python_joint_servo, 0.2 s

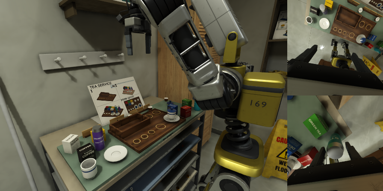R joints 115 103 -118 128 -96 91 -120, 276 -402 122, 0 0 -100, -55 -84 0, 65. L joints 160 32 -123 85 144 -107 44, 356 189 488, 0 0 -100, 0 -100 0, 110. Torso joints 454. Base. Camera -40 684 501, 58 -75 -31, -80 -60 -4
right.servo_j([2.016, 1.792, -2.063, 2.242, -1.676, 1.584, -2.091])
right.gripper.move(0.065)
left.servo_j([2.784, 0.564, -2.155, 1.488, 2.506, -1.864, 0.760])
left.gripper.move(0.110)
torso.move(0.454)
base.move(0.000, 0.000, 0.000)

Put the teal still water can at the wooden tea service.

right.servo_j([1.986, 1.789, -2.088, 2.237, -1.704, 1.537, -2.092])
